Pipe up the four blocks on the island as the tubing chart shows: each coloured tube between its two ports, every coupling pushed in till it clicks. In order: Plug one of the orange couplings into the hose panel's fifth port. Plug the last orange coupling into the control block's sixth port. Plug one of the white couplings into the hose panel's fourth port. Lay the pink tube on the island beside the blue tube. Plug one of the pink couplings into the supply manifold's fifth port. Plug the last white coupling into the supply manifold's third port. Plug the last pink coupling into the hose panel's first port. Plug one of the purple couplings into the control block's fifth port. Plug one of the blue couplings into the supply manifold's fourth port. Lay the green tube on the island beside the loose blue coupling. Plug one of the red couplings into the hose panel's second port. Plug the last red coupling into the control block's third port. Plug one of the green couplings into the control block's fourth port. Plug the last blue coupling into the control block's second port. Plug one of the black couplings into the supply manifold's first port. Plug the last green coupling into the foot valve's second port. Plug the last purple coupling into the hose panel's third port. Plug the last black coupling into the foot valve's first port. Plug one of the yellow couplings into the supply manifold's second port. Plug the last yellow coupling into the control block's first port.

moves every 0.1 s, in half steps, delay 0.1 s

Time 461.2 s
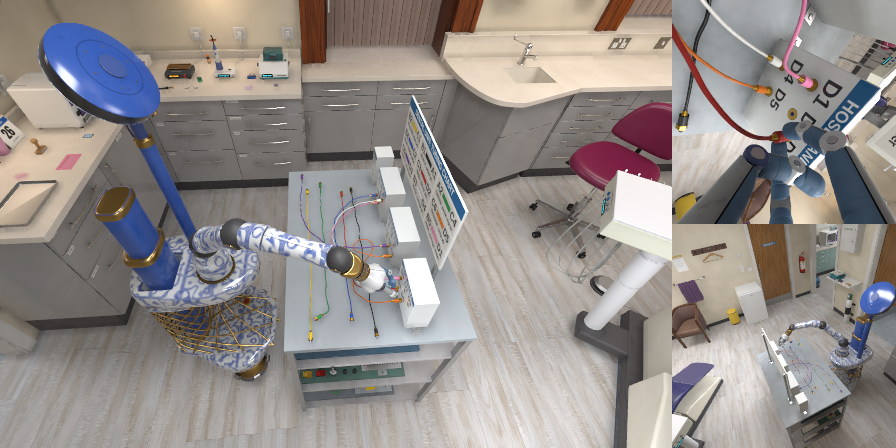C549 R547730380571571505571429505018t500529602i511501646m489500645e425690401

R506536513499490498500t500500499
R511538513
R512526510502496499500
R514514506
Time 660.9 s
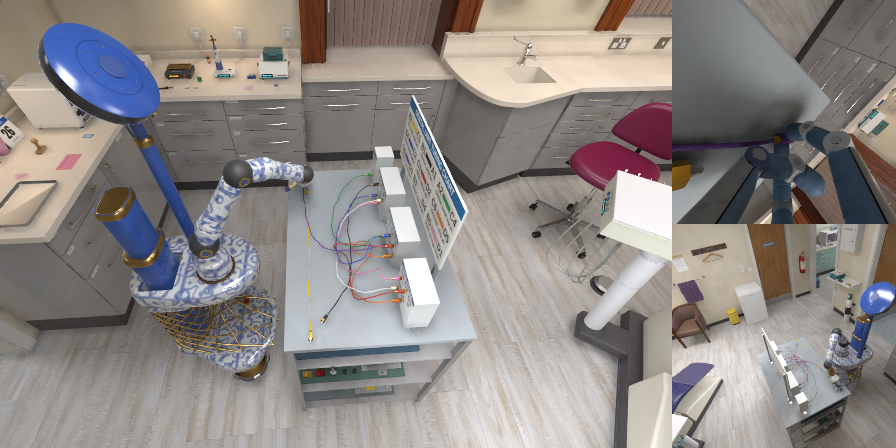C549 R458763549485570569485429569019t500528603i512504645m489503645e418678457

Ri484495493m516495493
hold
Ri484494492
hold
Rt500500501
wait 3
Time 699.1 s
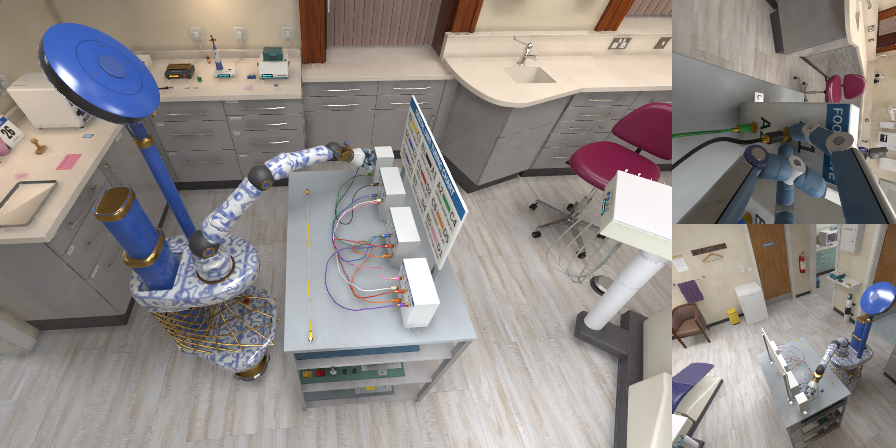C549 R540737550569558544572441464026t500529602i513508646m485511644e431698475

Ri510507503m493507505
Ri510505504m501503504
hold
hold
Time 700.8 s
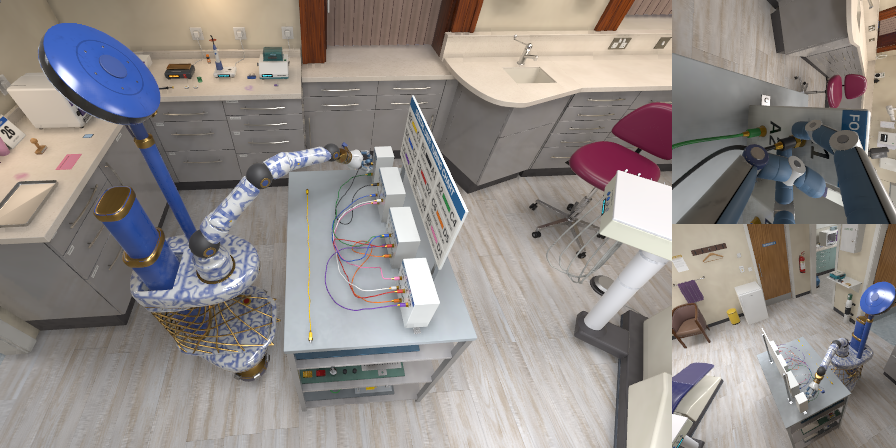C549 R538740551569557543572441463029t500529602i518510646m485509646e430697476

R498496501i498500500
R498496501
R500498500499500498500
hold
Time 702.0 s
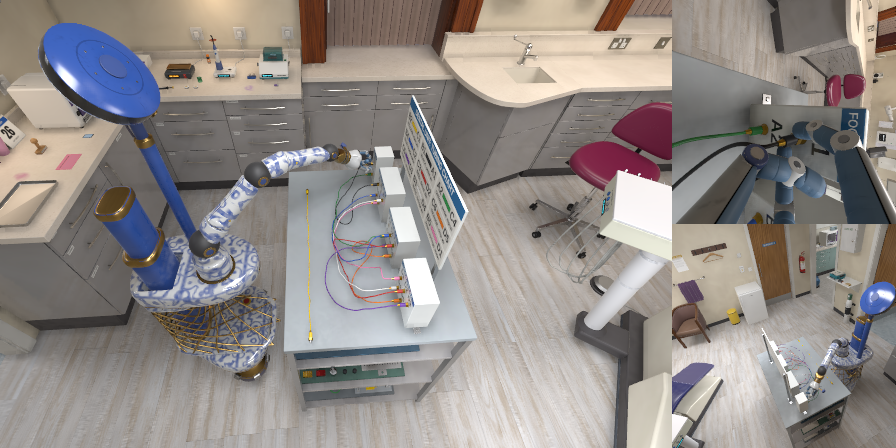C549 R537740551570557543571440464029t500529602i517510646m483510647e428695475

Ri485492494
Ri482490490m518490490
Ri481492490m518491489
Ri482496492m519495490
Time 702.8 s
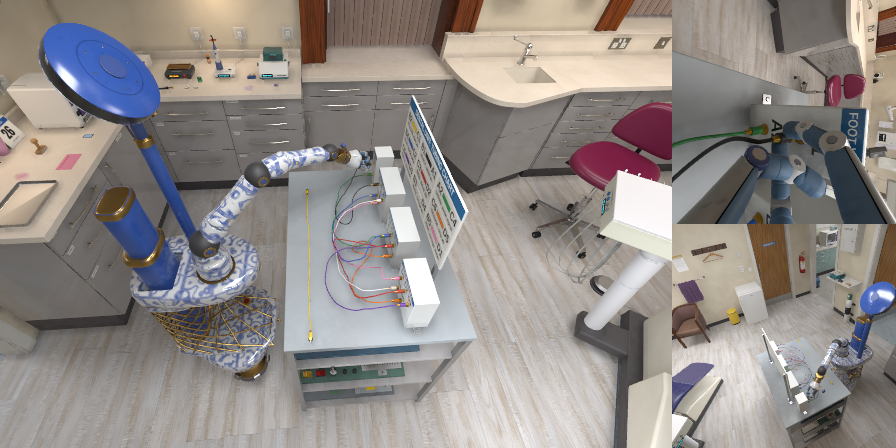C549 R537740551570557543571440464018t500529602i512501646m489500646e428695476

hold
hold
R504500500
R509500500
R512500501
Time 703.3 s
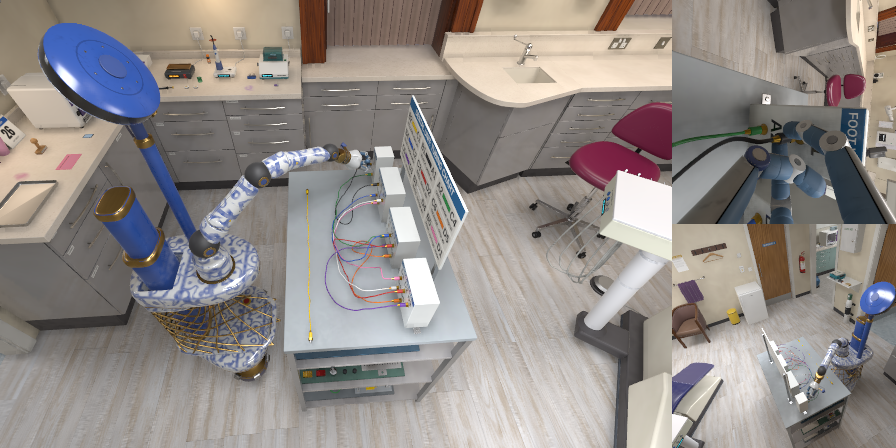C549 R538740551570557543571440464018t500529602i512500646m489500645e429696476

R513498500
hold
hold
hold
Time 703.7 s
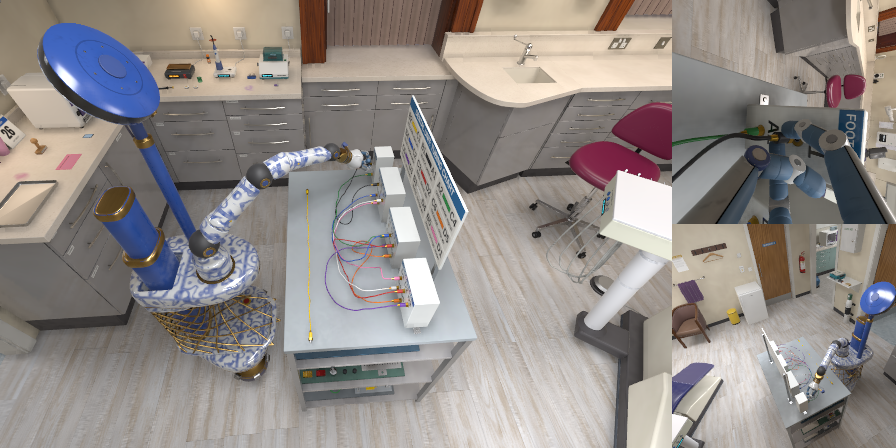C549 R538739551570557543572440464018t500529602i512499645m490497644e430697476

R492502497t500499499
R478500495501500502500i485501494m514502495
R473490486t500499500m514500494
R477476476499498503500t500500501i485498493m514499493
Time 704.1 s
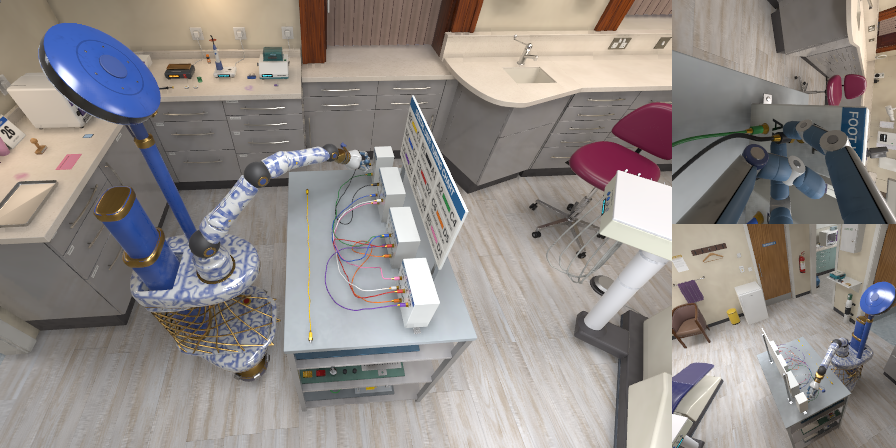C549 R536739550569557543572441464018t500528601i512501646m489499645e428695475

R489468468
R497466466501498502500t500500498
R500478478
R500490491
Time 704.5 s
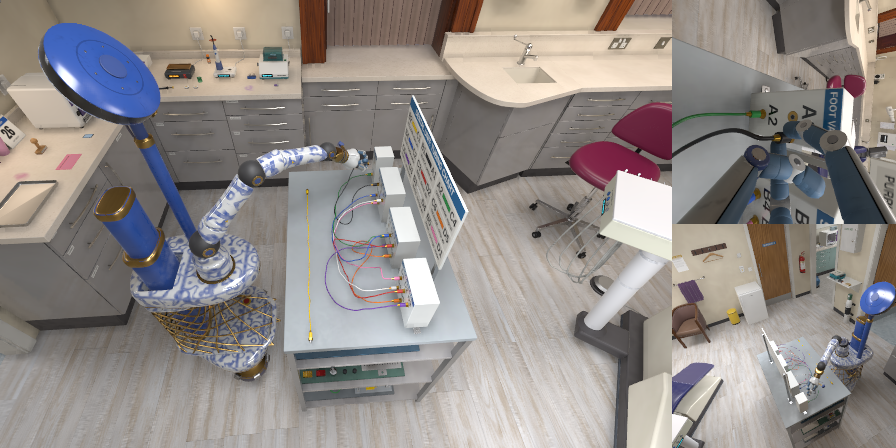C549 R533733543568558545573441464018t500528600i512501646m490499645e425688469

hold
hold
Ri489500495m512500493
Rt500500501i484499492m517501492
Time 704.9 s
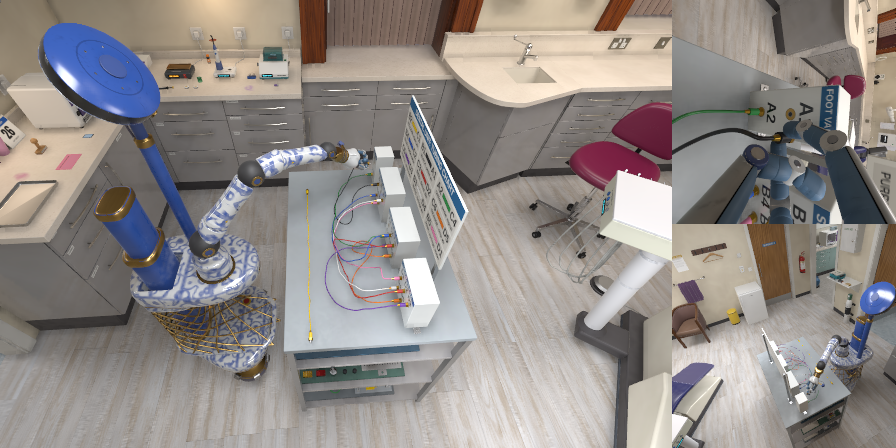C549 R533733544568558545573441465018t500528600i512501646m490499645e425688468

hold
Rt500500502i483498492m516501493
Rm515500493
Rt500500498
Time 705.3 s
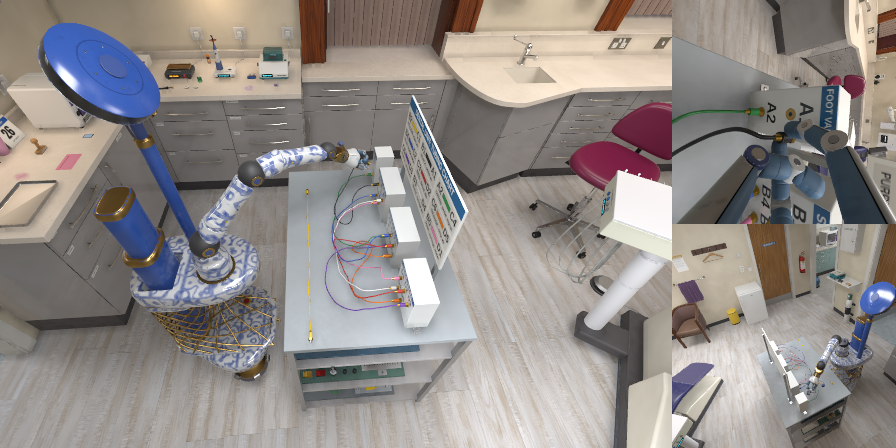C549 R533733544568558544573441465018t500528599i513502646m490500644e425688468

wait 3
R501506506499494498500t500500503
R500514513499486494500
R501520520500482491500
R500520522502482490500
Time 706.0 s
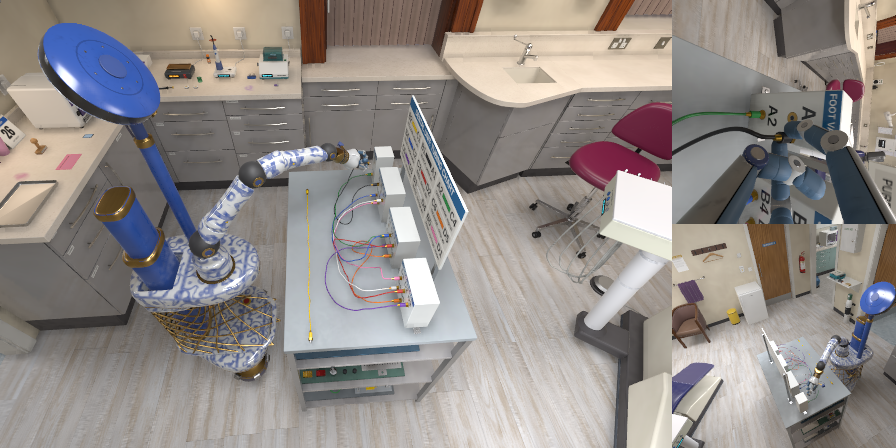C549 R534734545567557547573440468018t500528601i513502646m490500644e427689468

R503520521501488493500
R510516515
R512508512
R515504504502498499500
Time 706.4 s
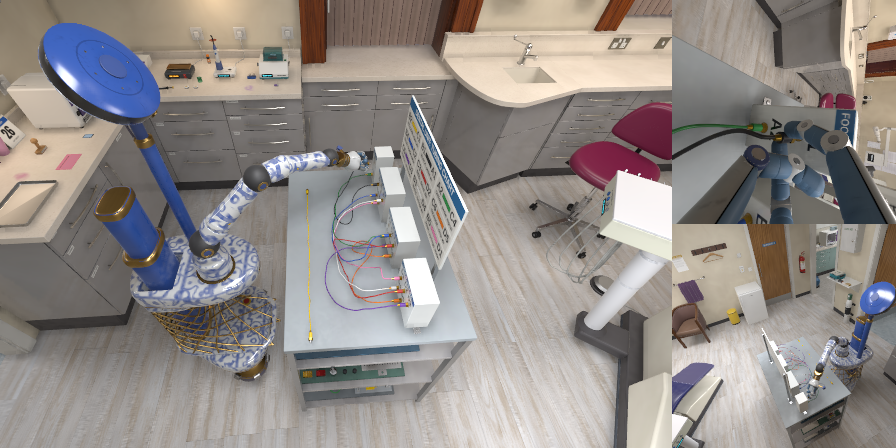C549 R534738550566554553573436474018t500528602i513502646m490500644e430691467

R522500500
R531498500
R522500500
hold
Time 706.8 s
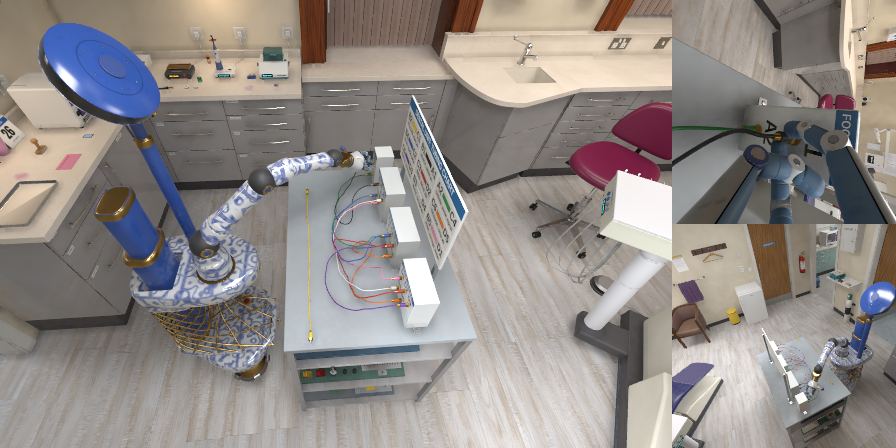C549 R539739550565553554573436475018t500528602i513500646m491498643e434696467

R506500499
hold
hold
R509500500499500498500
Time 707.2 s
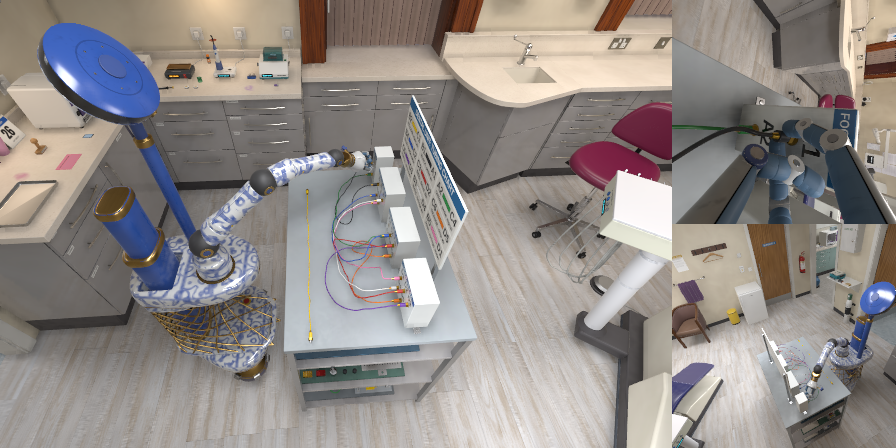C549 R539738550565553554573436475018t500528602i513499646m491496643e435697467

R514500497499498498500
R516500497
R516500497
R514500497
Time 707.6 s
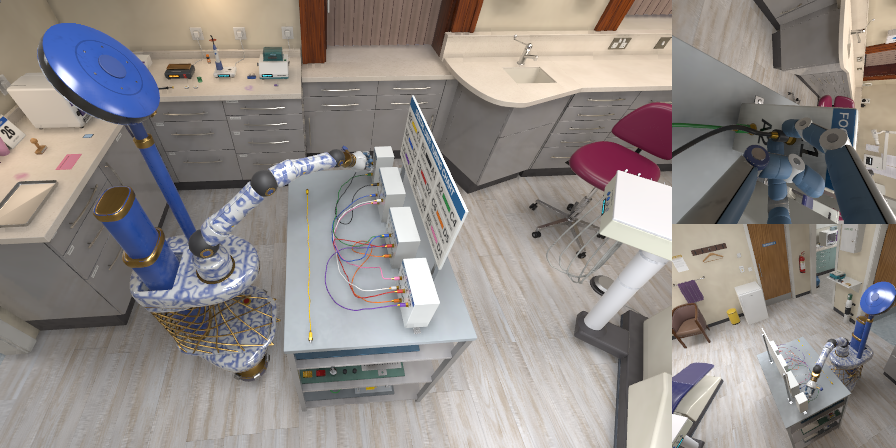C549 R541738550565553555573436476019t500528602i514498645m492493641e436698467

R513502498
hold
R511502499
Ri488504498m512505495
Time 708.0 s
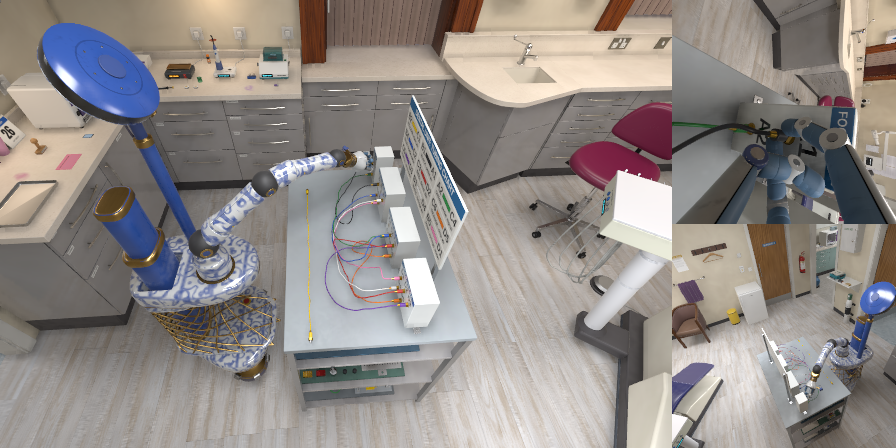C549 R541738550565553555573436476019t500528602i514497645m492492641e436698467

Ri478500489m520506489
hold
Ri477500488m519507490
Rt500500499
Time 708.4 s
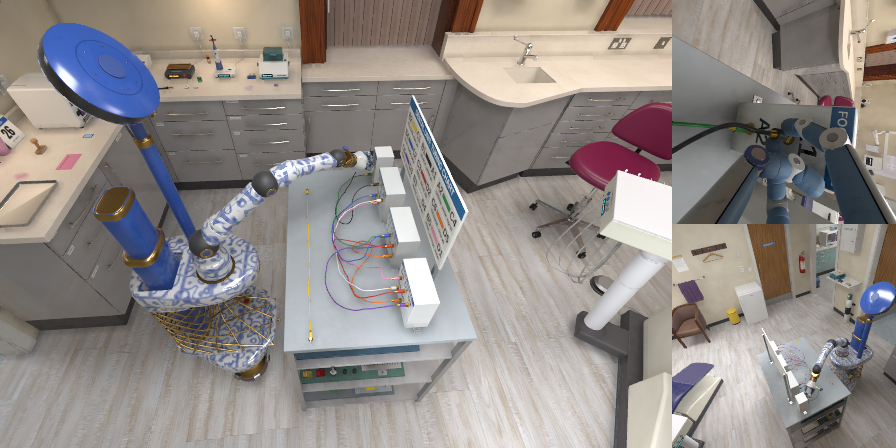C549 R541738550565553555573436476020t500528602i514497645m493492639e436698467

Ri478500489
Rm519507491
hold
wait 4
R504502496501498497500
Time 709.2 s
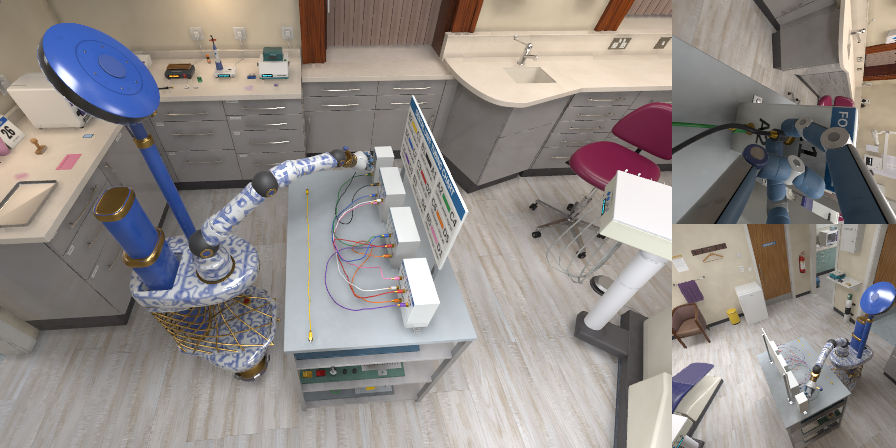C549 R541738550565553555573436476019t500528601i514497644m493492639e436698467

R502504495502494495500
R507502496
R514502497499498498500
R517500498
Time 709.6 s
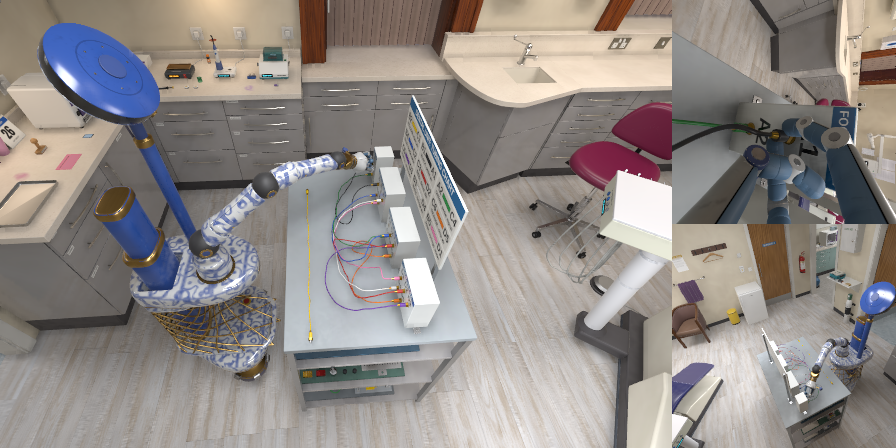C549 R541738550564551557572434478019t500528601i515498644m493492639e437698465

R519502497
hold
hold
hold
hold
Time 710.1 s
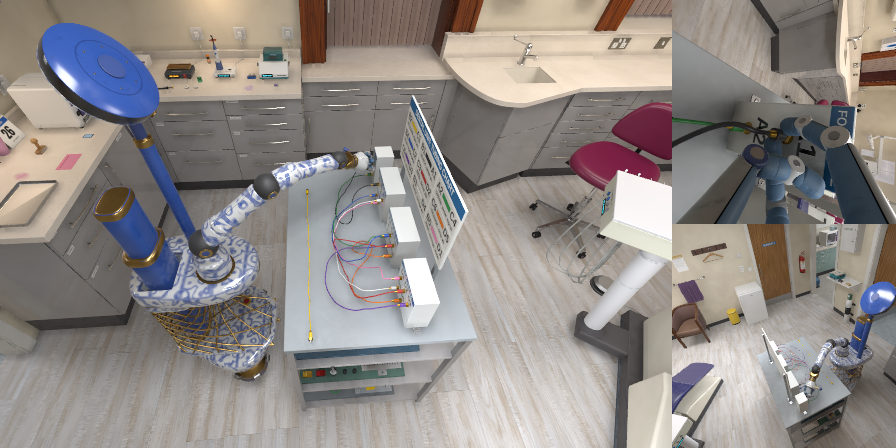C549 R542738550564551557572434478021t500528601i515495643m494490637e438699465

R514504497501500497500
R516506497500496496500
R516506497
hold
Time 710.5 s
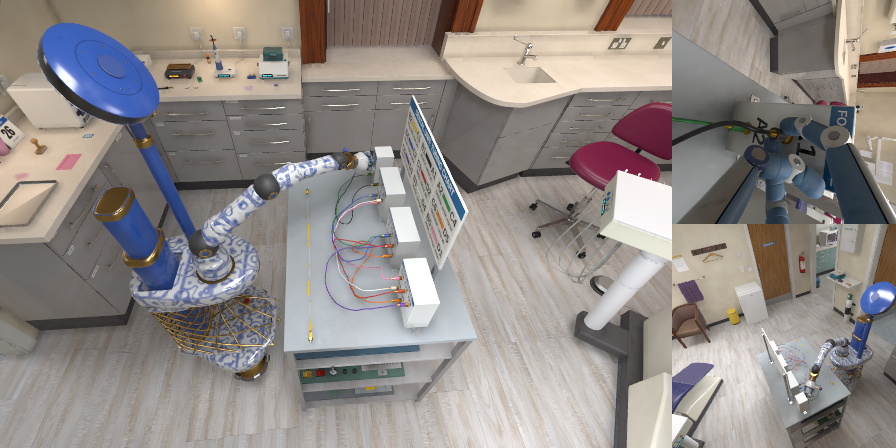C549 R542738550564550559572433479021t500528601i515495643m494490637e439700464

R516504497
hold
hold
R502502499
